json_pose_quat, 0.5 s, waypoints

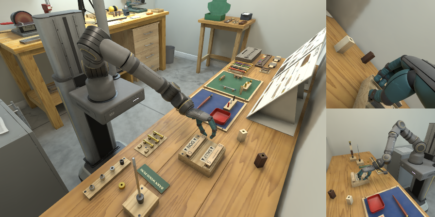R 620 71 58, 47 -8 -88, 88 1 47, 17, tips 13 25 104, 18 54 105, 3 54 105. Base. Camera 807 -415 552, -51 61 -60, 77 63 -1
{"arm": {"position": [0.620, 0.071, 0.058], "rotation": [0.198, 0.689, 0.682, 0.142], "gripper": 0.017, "thumb": [0.013, 0.025, 0.104], "index": [0.018, 0.054, 0.105], "middle": [0.003, 0.054, 0.105]}, "base": [0.000, 0.000, 0.000]}

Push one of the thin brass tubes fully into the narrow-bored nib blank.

{"arm": {"position": [0.594, 0.074, 0.092], "rotation": [0.197, 0.749, 0.622, 0.119], "gripper": 0.011, "thumb": [0.013, 0.028, 0.104], "index": [0.018, 0.052, 0.105], "middle": [0.003, 0.053, 0.105]}}
